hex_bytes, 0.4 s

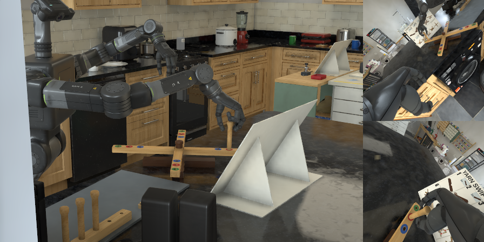R 173 480 1740, 2 100 0, 99 -2 10, 29, tips 15 25 124, 24 69 125, 6 69 125, -10 40 66, -21 38 59. L -72 375 2273, 0 100 -1, -64 1 77, 49, tips 15 -15 124, 24 -79 125, 7 -79 126, -10 -40 66, -21 -39 59. Camera 625, 0 25 97, 100 -1 0

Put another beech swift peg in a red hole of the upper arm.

7FA8026B7800800800B238008008008008008008008008008008008007F980F80E8008008008008008007B2800800800800800800800800800800800800800800800
